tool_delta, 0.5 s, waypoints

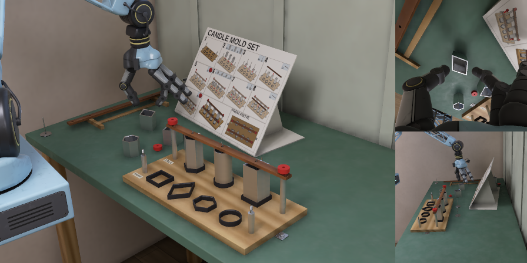R -186 626 1572, 3 100 0, 98 -3 -19, 51, tips 0 -39 175, 30 125 157, 0 36 178, -30 124 157. Base. Camera 719, -2 43 90, 100 5 0

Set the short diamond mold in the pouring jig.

R497499512500500500501t500500500i500501500m500500500r500500501
